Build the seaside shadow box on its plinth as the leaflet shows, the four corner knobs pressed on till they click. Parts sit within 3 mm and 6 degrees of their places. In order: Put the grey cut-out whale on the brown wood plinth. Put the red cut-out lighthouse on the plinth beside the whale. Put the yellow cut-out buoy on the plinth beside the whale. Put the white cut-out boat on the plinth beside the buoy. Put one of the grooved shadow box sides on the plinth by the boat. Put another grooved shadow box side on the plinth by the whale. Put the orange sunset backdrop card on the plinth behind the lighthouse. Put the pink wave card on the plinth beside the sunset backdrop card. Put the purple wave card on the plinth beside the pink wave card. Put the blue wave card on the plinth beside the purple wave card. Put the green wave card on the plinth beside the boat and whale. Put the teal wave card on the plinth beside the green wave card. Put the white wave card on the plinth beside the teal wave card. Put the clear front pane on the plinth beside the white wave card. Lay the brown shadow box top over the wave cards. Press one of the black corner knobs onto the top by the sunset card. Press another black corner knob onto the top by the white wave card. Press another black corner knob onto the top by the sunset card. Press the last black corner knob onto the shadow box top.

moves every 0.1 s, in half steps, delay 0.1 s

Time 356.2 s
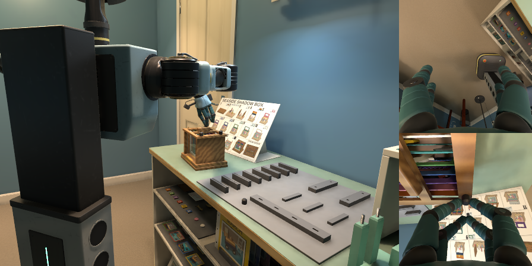C512 R513551555535593514463500593011t519487631i519514631m481507631r481496631e522499476 L360516545501600500594500466112t519566631i519434631m481434631r481566631e318482484

R501502498t500508497i500484493m500486493r500514493
R501508498t500510496i500482492m500484492r500516491
R503514497m500484491r500517491
R503518497i500482492
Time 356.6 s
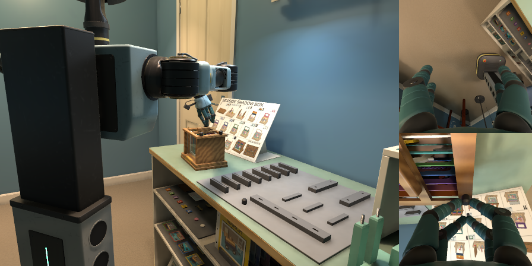C512 R513552555535593514463500593010t519487631i519514631m481507631r481496631e522500476 L360516545501600500594500466112t519566631i519434631m481434631r481566631e318482484

R506518499
R504520499
hold
hold
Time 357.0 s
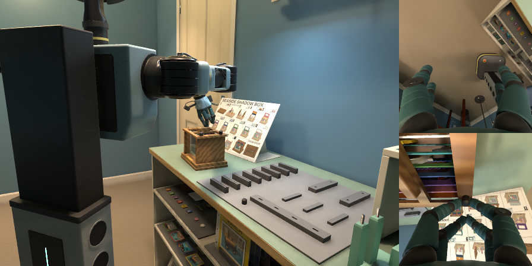C512 R513553555534593514463500593010t518488630i519514630m481506630r481496631e522500476 L360516545501600500594499466112t519566631i519434631m481434631r481566631e318482484

R504510499
R503502497
R501496498
R501492496
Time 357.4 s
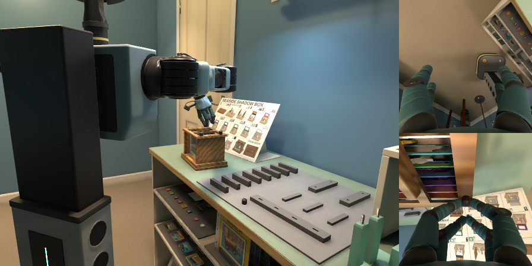C512 R513553555534593514463500593010t518488630i519514630m481506630r481496631e522500476 L360517545501600500594499466112t519566631i519434631m481434631r481566631e318482485

R501492496
hold
Rt500511496i500483493
hold
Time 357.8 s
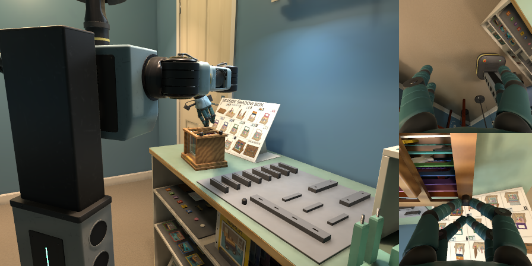C512 R513552555535593514463500593011t519487630i519514630m481506630r481496631e522500476 L360516545500600500594500466112t519566631i519434631m481434631r481566631e318482484

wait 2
R501500498t500505498i500491497m500492496r500509496
R500502498t500499500i500499500m500499500r500499500
Rt500498500i500502500m500502500r500498500
Rt500496500i500504500m500504500r500496500
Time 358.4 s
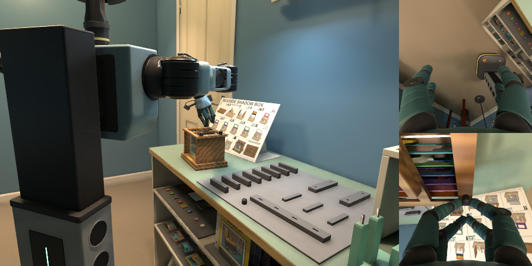C512 R513552555535593514463500593013t519486631i519515631m481507631r481494631e522500476 L360516545500600500594500466112t519566631i519434631m481434631r481566631e318482484

R501500496t500492500i500509500m500512500r500487500
Rt500491500m500512500r500486500
Rt500496500i500502500
hold
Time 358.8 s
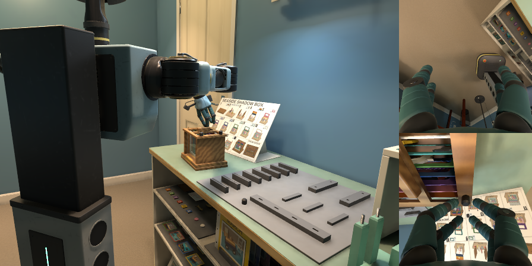C512 R512552555535593514463500593027t519479631i519522631m481516631r481485631e522500476 L360516545501600500594500466112t519566631i519434631m481434631r481566631e318482484

R501494498i500498500
R501490496
R504478491502502501500e503484497 Le502494501
R506470484502506501500
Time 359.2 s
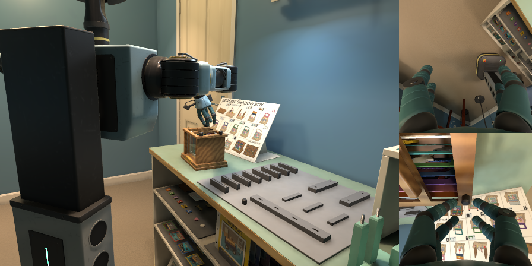C512 R513552555535593514463500593027t519479631i519521631m481521631r481479631e522500476 L360516545501600500594500466112t519566631i519434631m481434631r481566631e318482484

R511462470503516505500
R516460455504526509500
R523470435506538515500
R527482419506546517500
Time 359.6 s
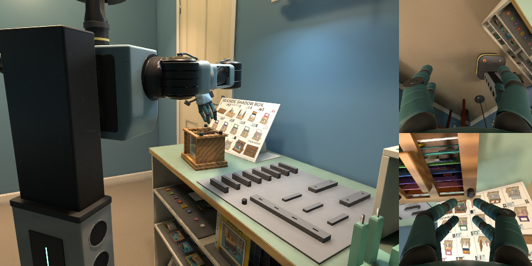C512 R514545550533594513472497596026t519479631i519521631m481521631r481479631e529496472 L360516545501600500594499466112t519566631i519434631m481434631r481566631e318482484

R530496406507554519500
R531502400507558519500
R530506398505562519500
R530508396503564520500e558512428
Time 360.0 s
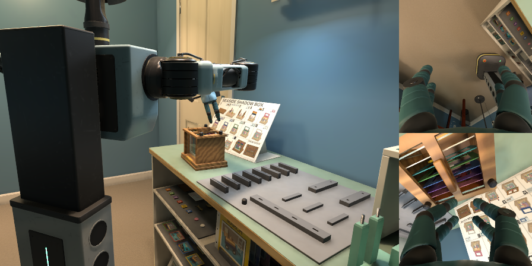C512 R519544535526596509503490599026t519479631i519521631m481521631r481479631e541498460 L360516545501600500594499466112t519566631i519434631m481434631r481566631e318482484

R530510396500564518500e554508427
R528510396500564518500
R528512396500562516500
R526516397498562515500
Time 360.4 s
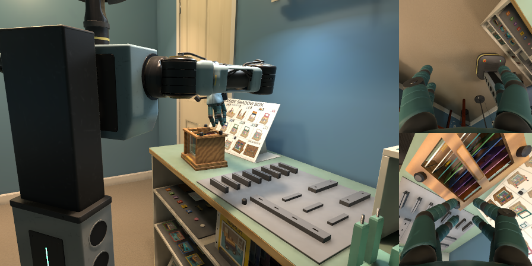C512 R523546520519598503536490593026t519479631i519521631m481521631r481479631e548499450 L360516545501600500594499466112t519566631i519434631m481434631r481566631e318482484

R524522397495562514500
R522528398495562514500
R520534398493562512500
R520536398493562512500
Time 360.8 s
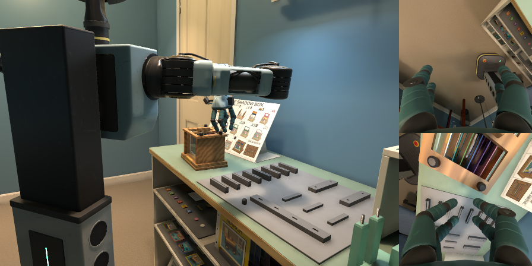C512 R527549502510599498567495574026t519479631i519521631m481521631r481479631e555502435 L360516545501600500594499466112t519566631i519434631m481434631r481566631e318482484

R519538401492562510500
R518540399490562511500
R516540399490562509500
R516540399488562509500
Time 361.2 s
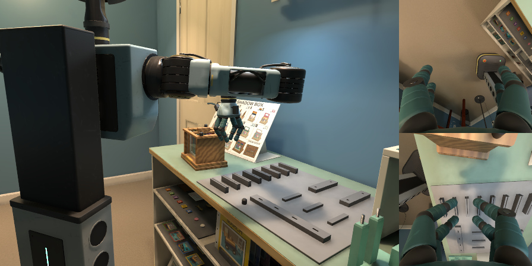C512 R530557483501600491591503541026t519479631i519521631m481521631r481479631e557502415 L360516545501600500594499466112t519566631i519434631m481434631r481566631e318482484

R514538400487560507500
R512538400485560506500
R510538399484560504500
R510540399484560504500
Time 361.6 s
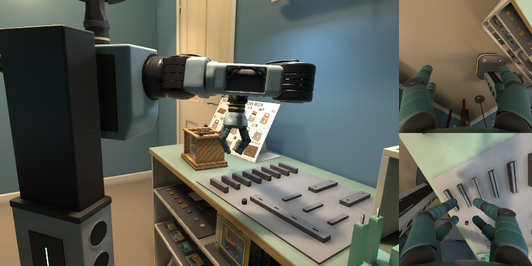C512 R532562468494599486599508510026t519479631i519521631m481521631r481479631e556501403 L360516545501600500594500466112t519566631i519434631m481434631r481566631e318482484

R510540399484558504500
R508540401482558502500e472482422
R508538401480558501500
R506538402480558501500
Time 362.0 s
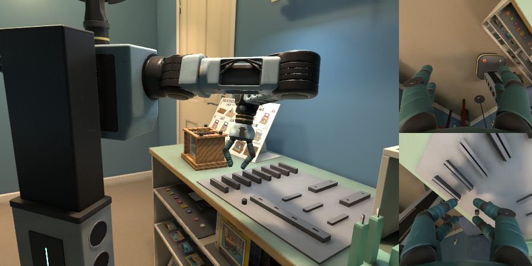C512 R534570451485597481596509474026t519479631i519521631m481521631r481479631e552497388 L360516545501600500594500466112t519566631i519434631m481434631r481566631e318481484

R505536406480554501500
R503534413481548499500
R503528427483540498500
R503522444485530499500
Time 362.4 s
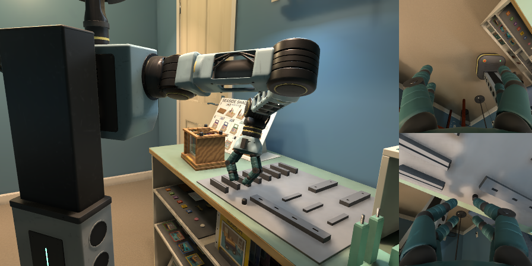C512 R535577433477594475581504441026t519479631i519521631m481521631r481479631e545493377 L360516545500600500594500466112t519566631i519434631m481434631r481566631e318481484

R502512465491520498500
R501506479494510500500
R500502490498504499500
hold
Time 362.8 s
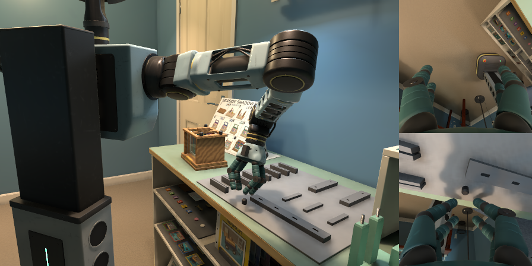C512 R535579427474593473573500432026t519479631i519521631m481521631r481479631e544491375 L360516545500600500594500466112t519566631i519434631m481434631r481566631e318481484

hold
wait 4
R498500500
hold
hold
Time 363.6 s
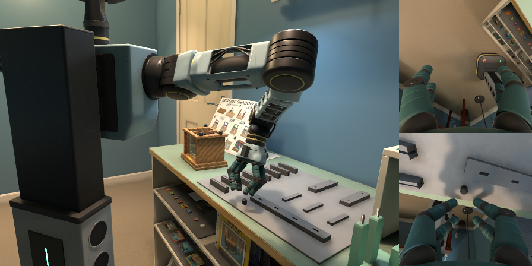C512 R535579427475593472573500432026t519479631i519521631m481521631r481479631e544491375 L360516545500600500594500466112t519566631i519434631m481434631r481566631e318481484

hold
R498504499
R498508499
R498518500
R498526500
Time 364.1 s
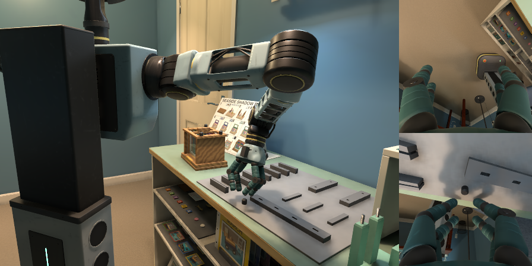C512 R534580427475593472573500432026t519479631i519521631m481521631r481479631e544492376 L360516545500600500594500466112t519566631i519434631m481434631r481566631e318481484

R498532500500500502500
R498530499
R498522499
R500514498
